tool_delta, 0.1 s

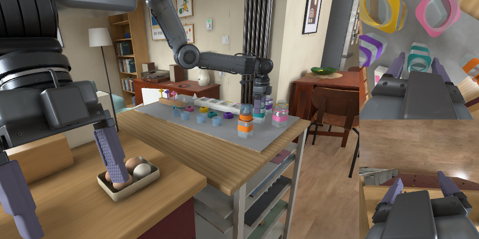R -122 157 185, 23 94 -25, -55 -9 -83, 94. L 371 356 969, 0 100 0, -57 0 -82, 72. Base. Camera 436, -3 37 93, 100 7 0

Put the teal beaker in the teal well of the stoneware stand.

R500500500 L500500500500500500474 B500500500
